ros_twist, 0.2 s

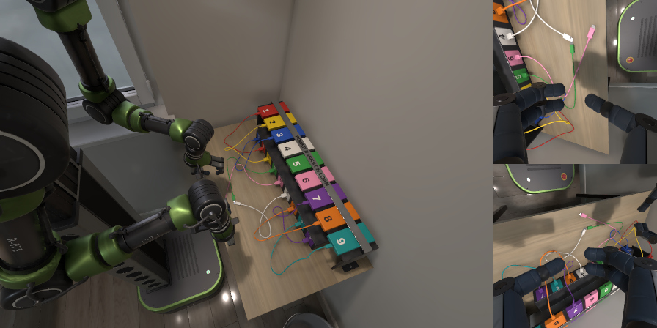R 299 -168 195, 21 43 -88, 1 90 44, 25, tips 0 -22 129, 12 20 130, -12 21 131. L 306 55 142, 39 -4 -92, -89 24 -39, 25, tips 0 22 129, 12 -21 131, -12 -21 131. Base. Camera 254 -455 910, 20 54 -82, 94 -33 1

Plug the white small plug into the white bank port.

right_twist: {linear: {x: -0.199, y: 0.028, z: 0.015}, angular: {x: 0.31, y: -0.11, z: -0.03}}
right_gripper: {position: 0.026}
right_thumb: {thumb_x: 0.000, thumb_y: 0.000, thumb_z: 0.000}
right_index: {index_x: 0.000, index_y: 0.000, index_z: 0.000}
right_middle: {middle_x: 0.000, middle_y: 0.000, middle_z: 0.000}
left_twist: {linear: {x: 0.067, y: -0.088, z: -0.049}, angular: {x: -0.06, y: 0.42, z: 1.02}}
left_gripper: {position: 0.025}
left_thumb: {thumb_x: 0.000, thumb_y: 0.000, thumb_z: 0.000}
left_index: {index_x: 0.000, index_y: 0.000, index_z: 0.000}
left_middle: {middle_x: 0.000, middle_y: 0.000, middle_z: 0.000}
cmd_vel: {linear: {x: 0.000, y: 0.000}, angular: {z: 0.00}}
